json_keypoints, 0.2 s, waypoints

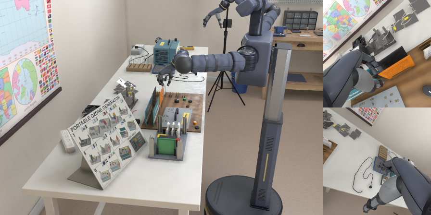R 362 -411 441, 0 0 -100, 100 0 0, 96, tips 15 -12 123, 21 106 124, 4 106 125, -13 107 122, -28 104 102. L 550 95 166, 1 0 -100, -98 -19 -1, 18, tips 15 -31 125, 24 -63 125, 6 -63 125, -10 -40 66, -22 -39 60. Base. Camera -45 1950 909, 29 -86 -42, -95 -32 0
{"right": {"points": [361.7, -410.8, 560.8, 303.6, -410.8, 440.8, 419.6, -410.8, 440.8], "thumb": [14.9, -12.0, 123.1], "index": [21.1, 105.6, 124.2], "middle": [3.9, 106.3, 125.3], "ring": [-12.6, 106.7, 121.6], "little": [-28.2, 104.4, 102.2]}, "left": {"points": [549.5, 94.8, 286.4, 531.6, 91.5, 166.2, 568.7, 98.6, 166.5], "thumb": [15.0, -30.5, 124.5], "index": [23.9, -63.3, 125.4], "middle": [6.0, -63.3, 124.8], "ring": [-9.9, -40.0, 65.9], "little": [-21.5, -38.9, 59.7]}, "base": [0.0, 0.0, 0.000]}

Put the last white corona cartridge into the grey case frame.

{"right": {"points": [361.5, -410.8, 561.2, 303.5, -410.7, 441.2, 419.5, -410.7, 441.2]}, "left": {"points": [567.0, 44.9, 286.6, 549.5, 41.3, 166.4, 586.8, 48.4, 166.8], "thumb": [15.2, -30.3, 124.1], "index": [23.9, -64.0, 125.3], "middle": [6.0, -63.4, 124.8], "ring": [-9.9, -39.9, 65.8], "little": [-21.1, -39.4, 59.2]}}
